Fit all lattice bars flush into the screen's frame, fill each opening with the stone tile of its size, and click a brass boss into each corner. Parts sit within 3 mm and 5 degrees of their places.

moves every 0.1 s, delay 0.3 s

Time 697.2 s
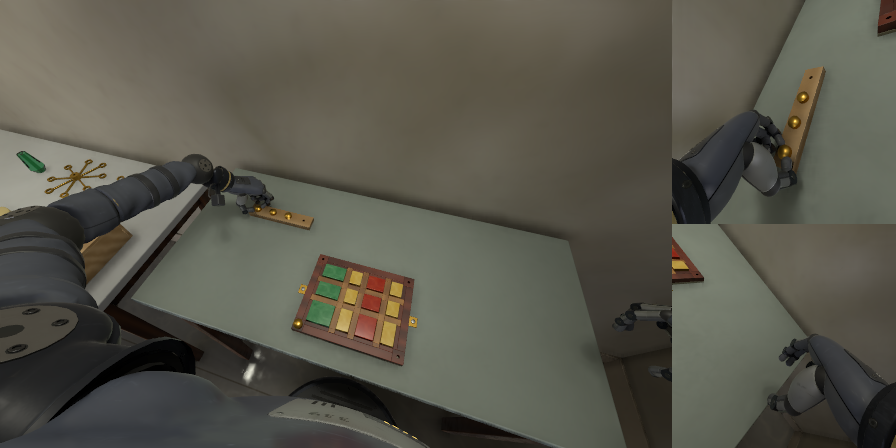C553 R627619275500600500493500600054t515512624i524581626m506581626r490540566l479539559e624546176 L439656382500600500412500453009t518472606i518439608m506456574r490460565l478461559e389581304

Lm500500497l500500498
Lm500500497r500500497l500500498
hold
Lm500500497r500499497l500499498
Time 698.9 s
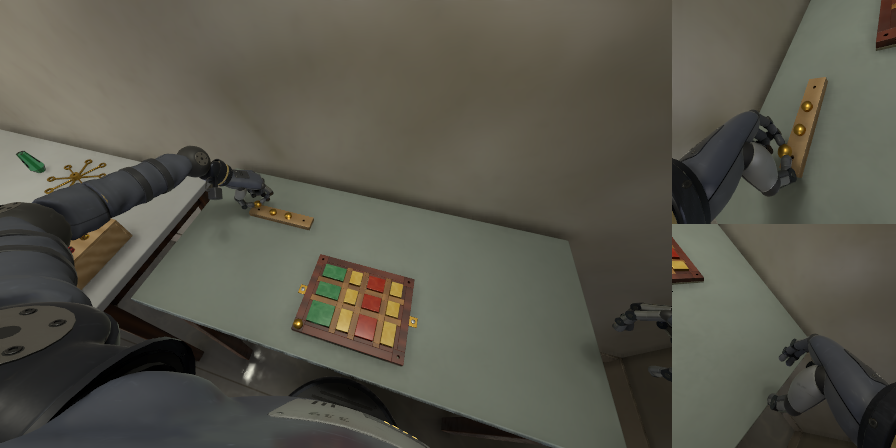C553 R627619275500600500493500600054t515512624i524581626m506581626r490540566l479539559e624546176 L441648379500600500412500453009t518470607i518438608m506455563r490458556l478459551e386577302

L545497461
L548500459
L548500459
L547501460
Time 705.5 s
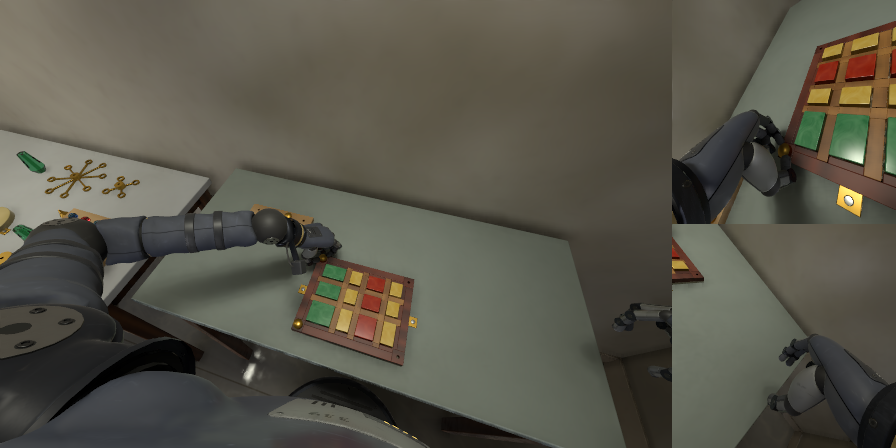C553 R627619275500600500493500600054t515512624i524581626m506581626r490540566l479539559e624546176 L490656337500600499412500453008t518470606i518437607m506456571r490460563l479461557e394589304

Lm500500497r500500497l500500498
hold
Li501508497m500500497r499499498l500499498
hold
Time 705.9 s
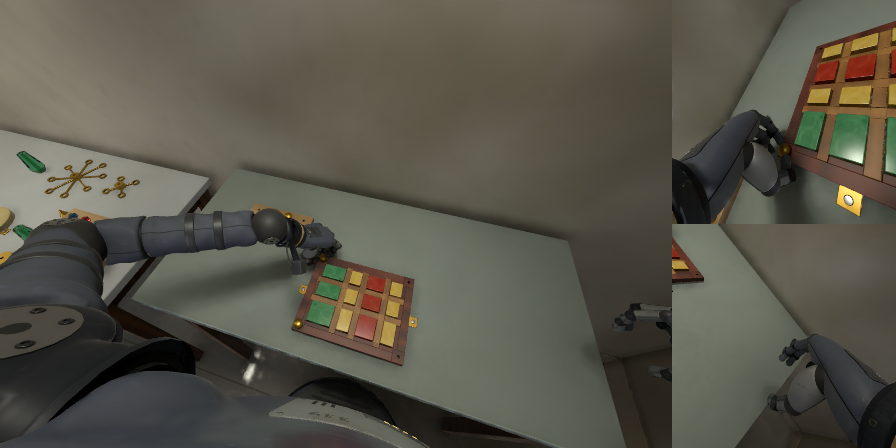C553 R627619275500600500493500600054t515512624i524581626m506581626r490540566l479539559e624546176 L490656337500600499412500453008t517469606i518437608m507456567r491460560l479460554e394589304

hold
L500499500m500499498r500499499l500499499
hold
L500498500
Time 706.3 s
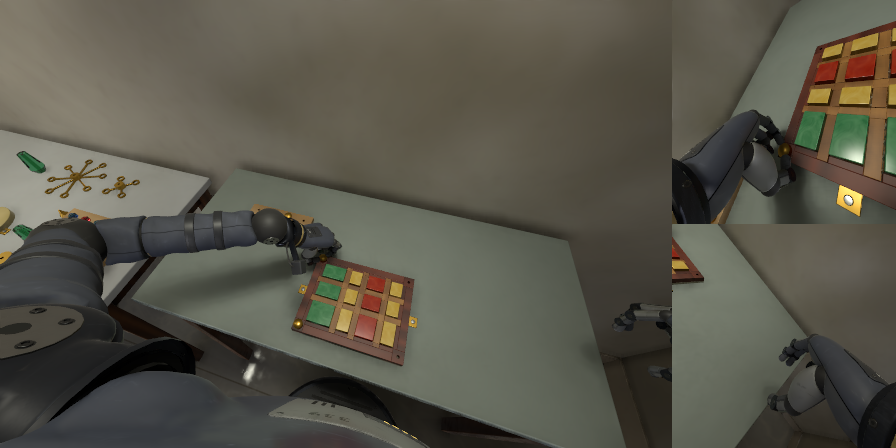C553 R627619275500600500493500600054t515512624i524581626m506581626r490540566l479539559e624546176 L490656337500600499412500453008t517469606i518437608m507456564r490459557l478459552e394589304

Lr500499499l500500499
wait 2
Lt500497499i501504498
Lt500500499i500501500l500500501
Lt500502500i500498500
Lt500503500i500497500
Lt500504500i500496499r500501500
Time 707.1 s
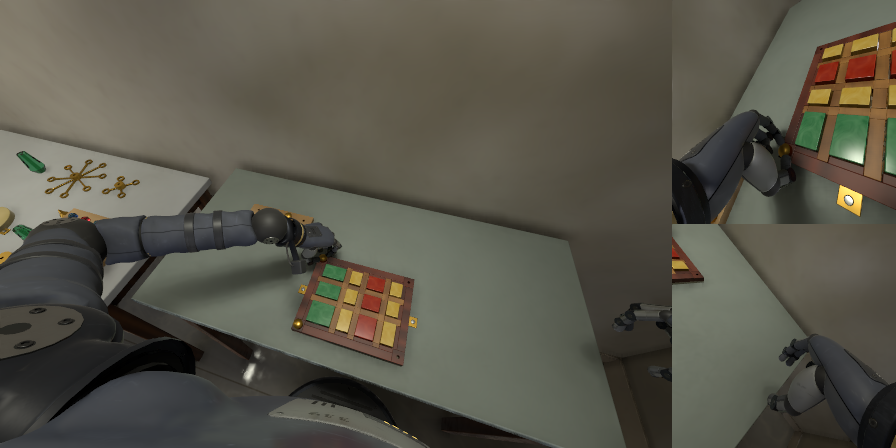C553 R627619275500600500493500600054t515512624i524581626m506581626r490540566l479539559e624546176 L490655337500600499412500453008t517469607i518437608m507455563r490458556l478458551e394588304

Lt499507500i499493500m500501503r500501502l501500501
Lt499505500i499494500m500501507r500501504l500500503
Lm500502507l501502505
Lm500501507r500501506l500501503
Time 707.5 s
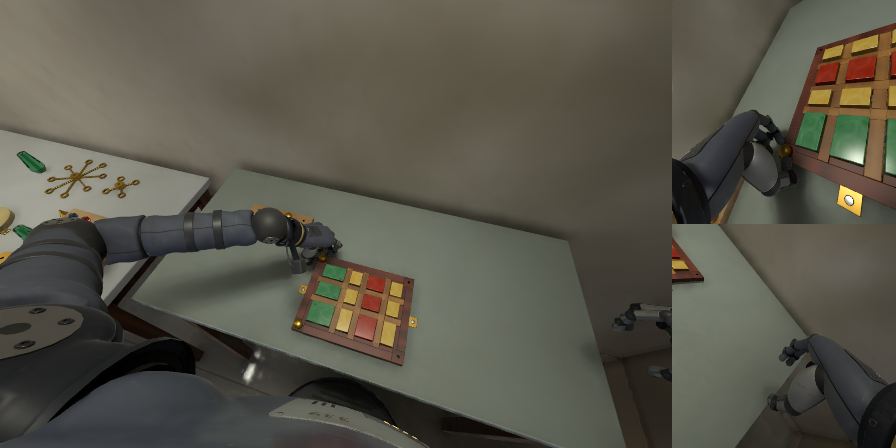C553 R627619275500600500493500600054t515512624i524581626m506581626r490540566l479539559e624546176 L490655337500600500412500453014t517473606i518434608m507455563r490459556l478458552e394588304

Lm500500505l501502504
L500497500r500500504
L500491500r500500502l501501503
L499483501500499500500m500500501r500500502
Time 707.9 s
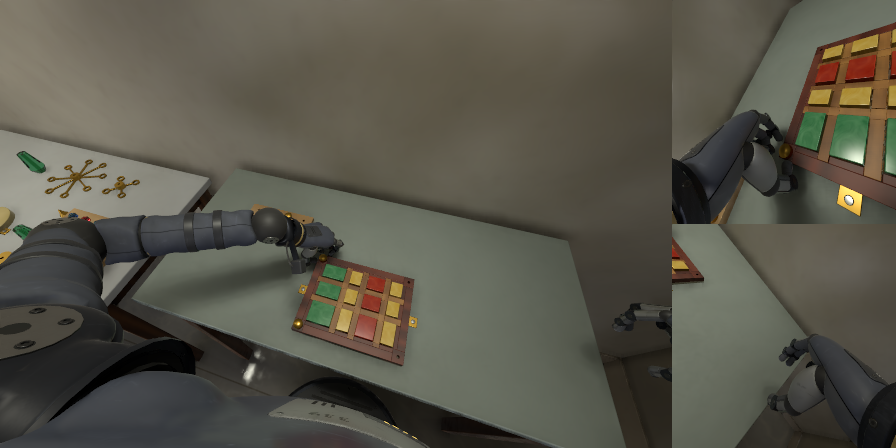C553 R627619275500600500493500600054t515512624i524581626m506581626r490540566l479539559e624546176 L490655337500600500412500453020t516477606i517429608m507457571r490460562l478460556e394588304

L497475503500496500500
L490474512500490500500
L479479527500483500500
L471488538500479500500
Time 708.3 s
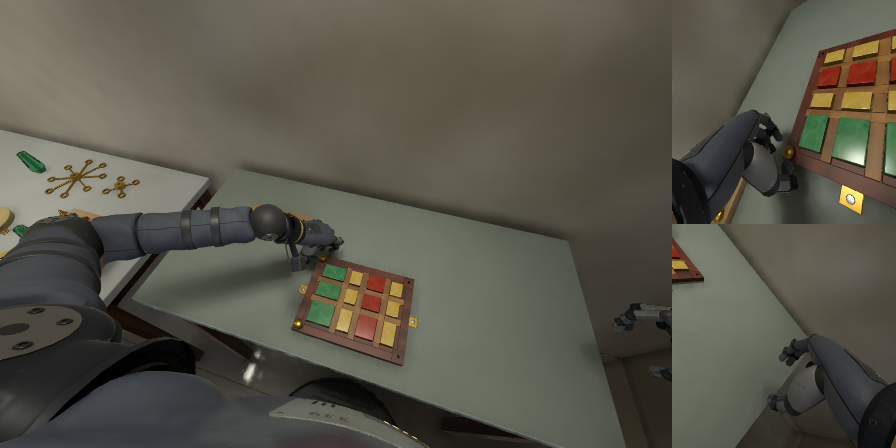C553 R627619275500600500493500600054t515512624i524581626m506581626r490540566l479539559e624546176 L490650338500600500413500451020t516477606i517429608m507457574r490460565l479461559e392586304

L466494544500476500500
L465499545500475501500
L466502545500476501500e499497501
L470507540500478500500e502499503
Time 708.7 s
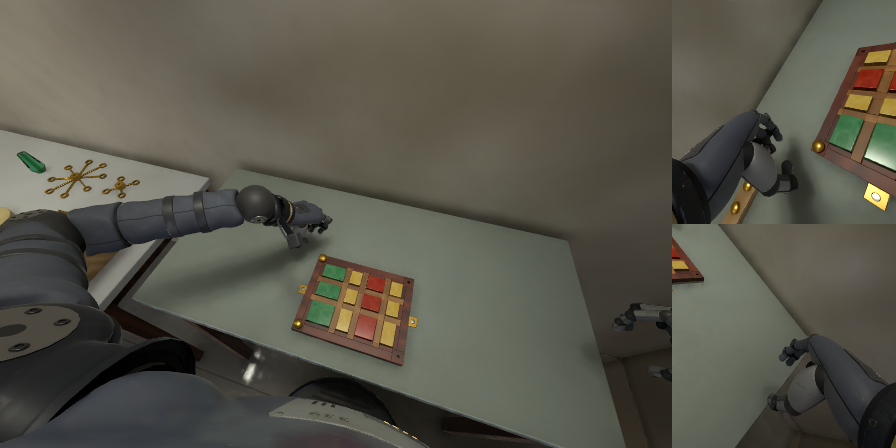C553 R627619275500600500493500600054t515512624i524581626m506581626r490540566l479539559e624546176 L480642350501600500428500430020t516477606i517429608m507457574r490460566l479461559e388582302

L474512534500480500500
L481517525500484500500
L488521515501488501500
L494518506501493501500
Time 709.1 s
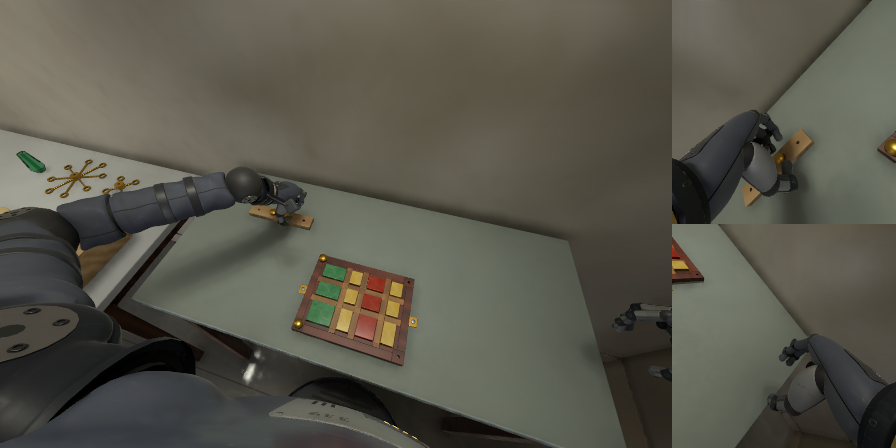C553 R627619275500600500493500600054t515512624i524581626m506581626r490540566l479539559e624546176 L466644368500600499457499410020t516477606i517429608m507457574r490460566l479461559e389582303

L499508502501497500500
hold
L500500499500500500500
L500500499
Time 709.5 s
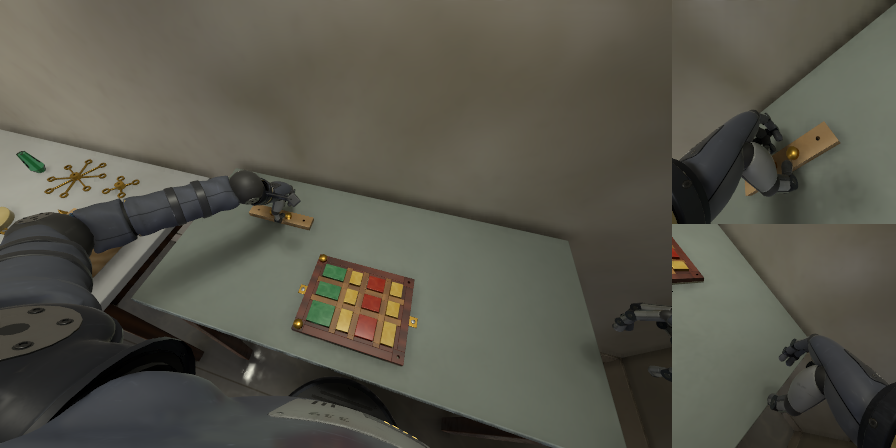C553 R627619275500600500493500600054t515512624i524581626m506581626r490540566l479539559e624546176 L462651374500600499470499404020t516477606i517429608m507457574r490460566l479461559e391585303

hold
L501503500
L501509500
L500513500500500501500
L500511500
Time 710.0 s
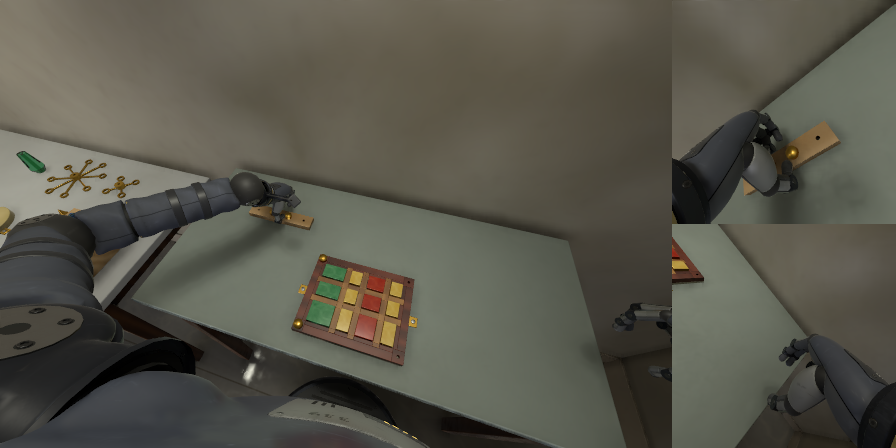C553 R627619275500600500493500600054t515512624i524581626m506581626r490540566l479539559e624546176 L462651374500600500471500404020t516477606i517429608m507457574r490460566l479461559e391586303

L500508500
hold
hold
hold
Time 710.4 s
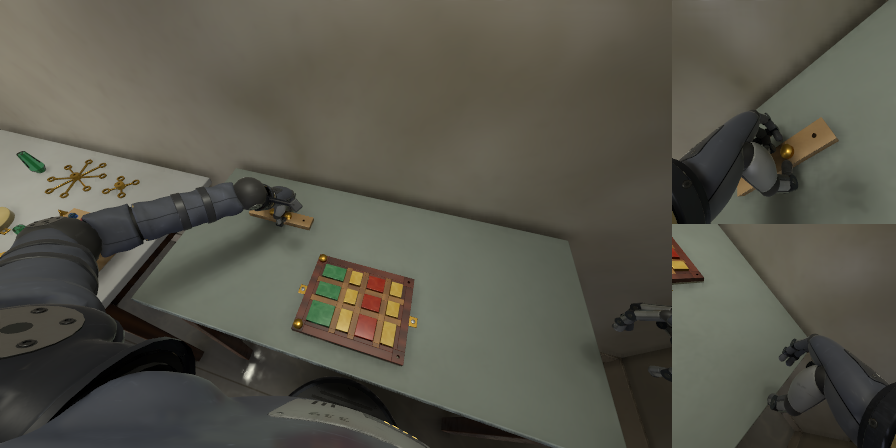C553 R627619275500600500493500600054t515512624i524581626m506581626r490540566l479539559e624546176 L462656374499600500471499404020t516477606i517429608m507457574r490460566l479461559e393588303

Lt501495500i501506500
hold
Li501506500
Li500506500
Lt500499500i500505500
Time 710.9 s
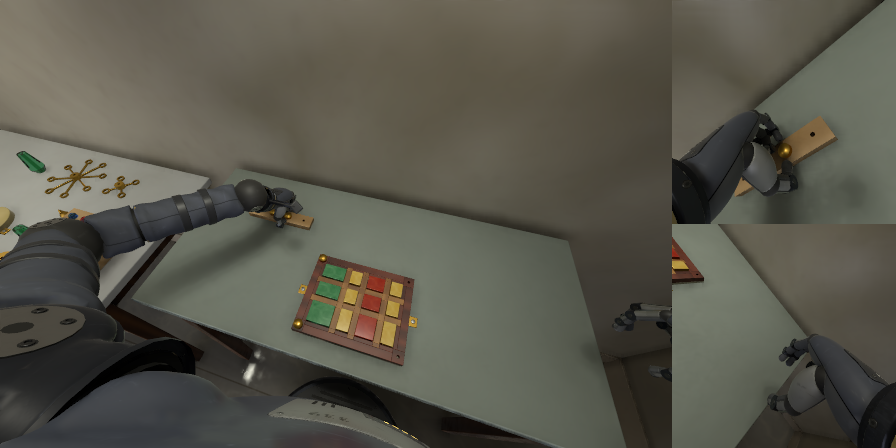C553 R627619275500600500493500600054t515512624i524581626m506581626r490540566l479539559e624546176 L462656374499600500471500404016t517475606i517432608m507457574r490460566l479461559e393588303

Lt500498500i500506500
Lt500497500i500500499
Lt500500499i500502498
Lt500498498i501505497m500500499r500500499l500500499
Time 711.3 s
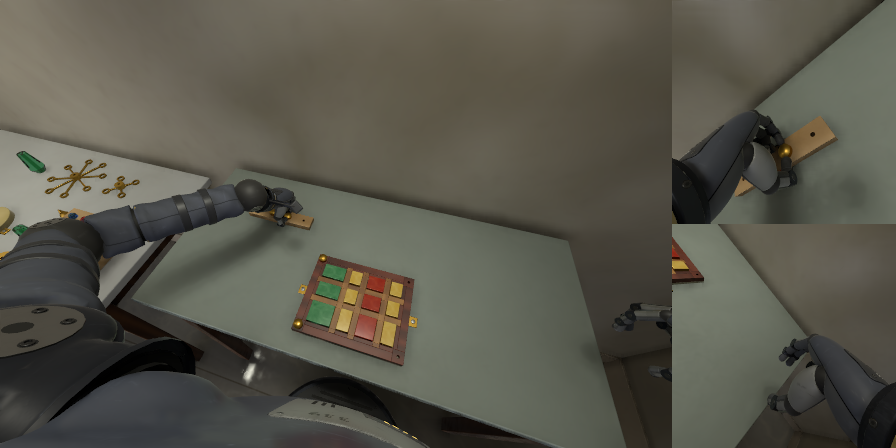C553 R627619275500600500493500600054t515512624i524581626m506581626r490540566l479539559e624546176 L462656374499600500471500404010t517472606i518438609m507457574r490460566l479461559e393588303

Lt500496498i501507497m500500497r500500497l500500497
Lt501495498l501500497
Lt501495498i501507497m500500497r500500497
Lm500500497r500500497l501499497
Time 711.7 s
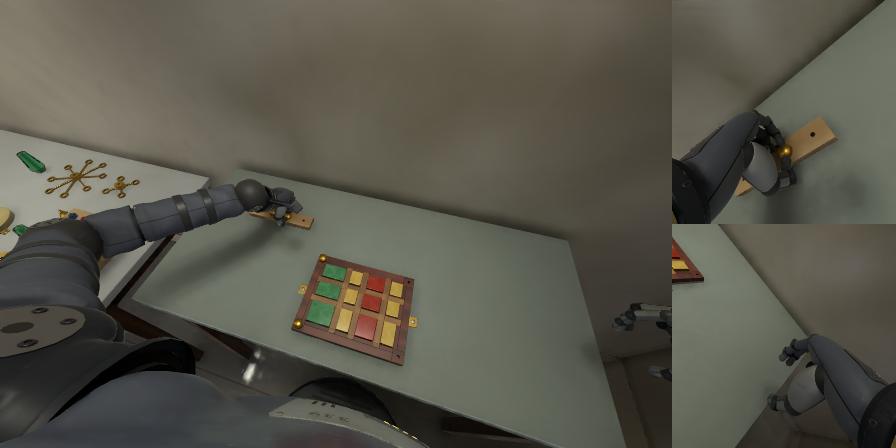C553 R627619275500600500493500600054t515512624i524581626m506581626r490540566l479539559e624546176 L462656374499600500471500404009t517471606i518438608m507457573r490460565l479461559e393588303

Lm500500497
Lt500496498m500500497r500500497
Lm500500497r500500497l500500498
hold
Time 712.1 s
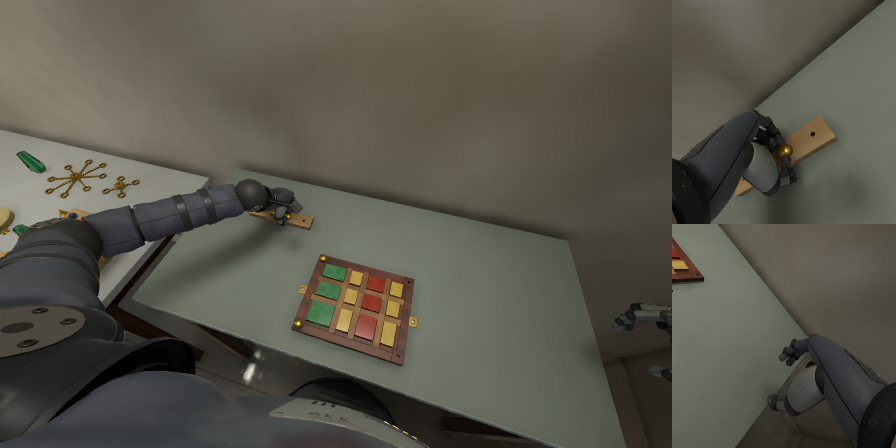C553 R627619275500600500493500600054t515512624i524581626m506581626r490540566l479539559e624546176 L462656374499600500471500404008t518470606i518438608m507457569r490460561l479460555e393588303

Lm500500497r500499498l500500498
L500500500
L500498500
L500495500m500499498r499499499l500499499
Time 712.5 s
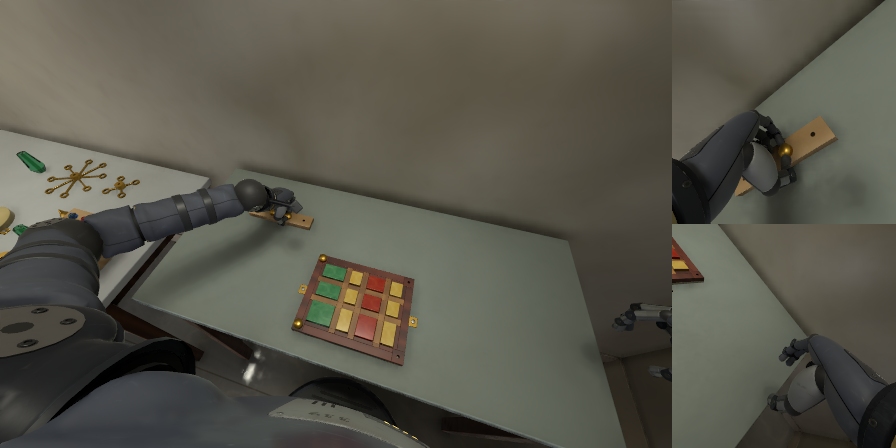C553 R627619275500600500493500600054t515512624i524581626m506581626r490540566l479539559e624546176 L462656374499600500471500404008t518470606i518438608m507457566r491460558l479460553e393588303

L500492500
L500491500
L500490500m500499500r500499499l500499499
L503487498
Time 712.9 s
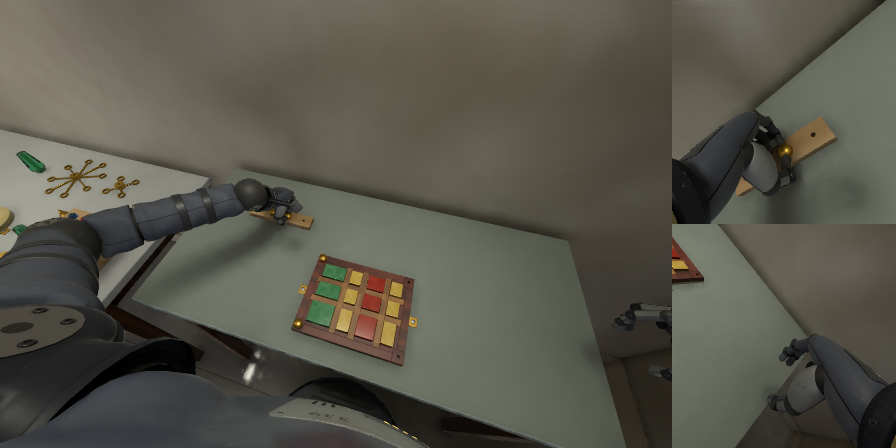C553 R627619275500600500493500600054t515512624i524581626m506581626r490540566l479539559e624546176 L462655374499600500471499404008t518470606i518438608m507456563r490459557l479460551e392587303

L510483494
L522483487
L535487478
L545493470e519513510
